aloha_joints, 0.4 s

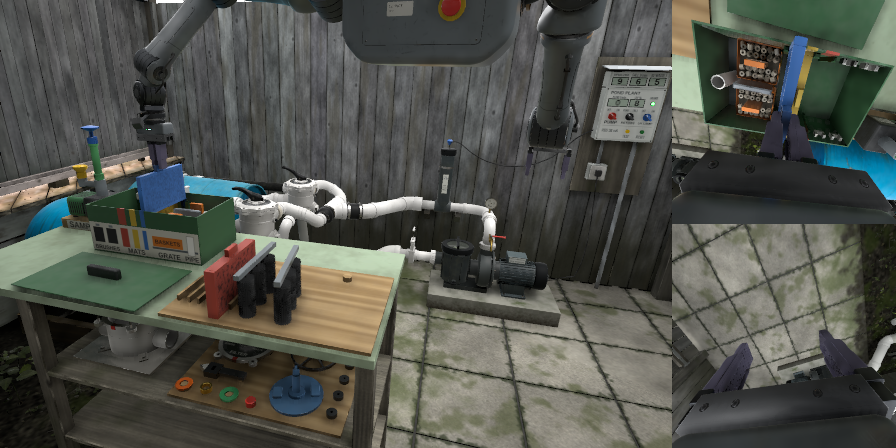R joints 27 2 3 72 -1 -99 -3, 582 -279 1080, 0 0 -100, 0 100 0, 94. L joints -25 103 -91 73 29 27 115, -33 782 1106, 0 -1 -100, -19 98 -1, 11. Torso joints 708. Base. Camera -906 -223 1373, 85 40 -35, 43 -90 2
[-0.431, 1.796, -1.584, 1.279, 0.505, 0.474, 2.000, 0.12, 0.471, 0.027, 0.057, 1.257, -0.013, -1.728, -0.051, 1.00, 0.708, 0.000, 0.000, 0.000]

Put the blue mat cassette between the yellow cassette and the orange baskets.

[-0.410, 1.649, -1.510, 1.147, 0.397, 0.475, 1.952, 0.08, 0.470, 0.027, 0.057, 1.257, -0.013, -1.728, -0.051, 1.00, 0.708, 0.000, 0.000, 0.000]
